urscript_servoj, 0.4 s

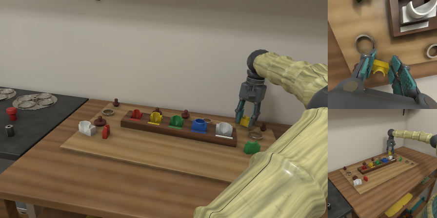R joints 122 44 48 63 -62 -86 39, 895 -517 56, -1 0 -100, 50 87 0, 42. Torso joints 413. Base. Camera 15 -314 461, 90 13 -42, 18 -98 7
servoj([2.1314, 0.7651, 0.8451, 1.0936, -1.0769, -1.4968, 0.6868])
rq_move(159)
set_torso([0.413])
set_base([0.000, 0.000, 0.0000])

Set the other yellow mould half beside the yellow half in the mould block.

servoj([2.2059, 0.7522, 0.8721, 1.1811, -1.0691, -1.5461, 0.7067])
rq_move(173)
set_base([0.000, 0.000, -0.0001])
